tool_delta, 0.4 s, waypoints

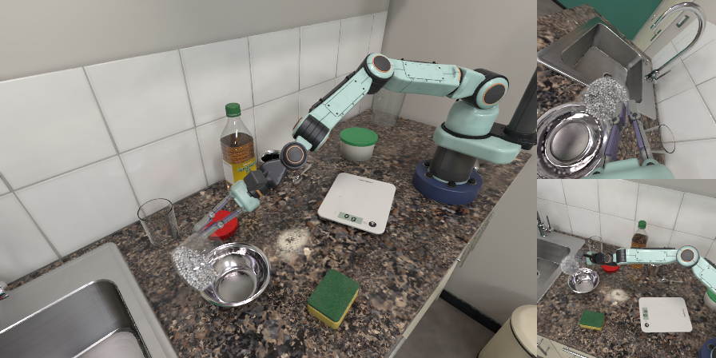R -126 352 354, -79 43 -43, -58 -76 31, 4. Camera 1432, -2 58 82, 100 4 0

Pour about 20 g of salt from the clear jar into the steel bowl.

R488486490477516503496
